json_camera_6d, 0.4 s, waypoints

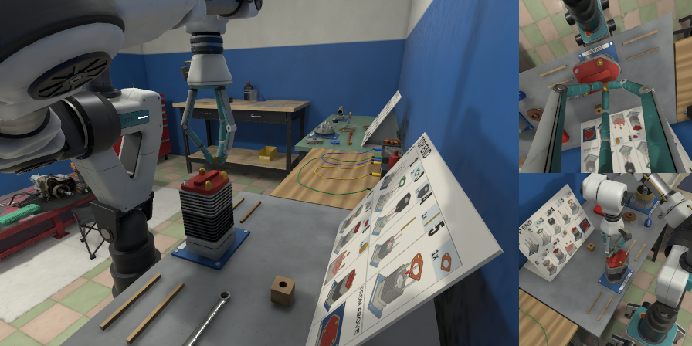R -91 -33 565, 3 93 37, 96 -13 25, 9, tips 0 -11 199, 9 4 199, -9 6 199. Camera 392, -2 -93 -36
{"arm": {"position": [-0.091, -0.033, 0.565], "rotation": [-0.283, -0.345, 0.895, 0.959, -0.126, 0.254], "gripper": 0.009, "thumb": [0.000, -0.011, 0.199], "index": [0.009, 0.004, 0.199], "middle": [-0.009, 0.006, 0.199]}}

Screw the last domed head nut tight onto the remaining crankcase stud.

{"arm": {"position": [-0.155, -0.016, 0.541], "rotation": [-0.679, -0.255, 0.689, 0.734, -0.260, 0.627], "gripper": 0.000, "thumb": [0.000, -0.005, 0.197], "index": [0.000, -0.001, 0.195], "middle": [0.000, 0.000, 0.195]}}
